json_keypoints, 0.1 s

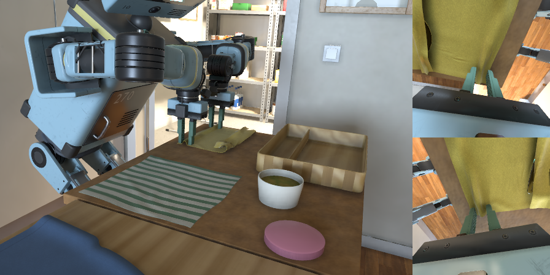R 353 -73 813, 0 0 -100, 100 -5 0, 23. L 362 146 813, -1 0 -100, -100 4 1, 24. Base. Camera 785 -975 1129, -36 89 -29, 92 39 5
{"right": {"points": [352.9, -72.6, 933.3, 331.0, -71.7, 813.3, 374.1, -73.7, 813.2]}, "left": {"points": [362.8, 146.0, 933.2, 340.0, 147.2, 813.4, 383.8, 145.5, 813.0]}, "base": [0.0, 0.0, 0.000]}

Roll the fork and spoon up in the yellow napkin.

{"right": {"points": [361.1, -74.1, 932.3, 342.6, -72.7, 812.4, 377.6, -74.4, 812.1]}, "left": {"points": [371.2, 146.2, 931.2, 352.1, 146.7, 811.4, 387.7, 145.3, 811.0]}, "base": [0.1, 0.2, 0.000]}
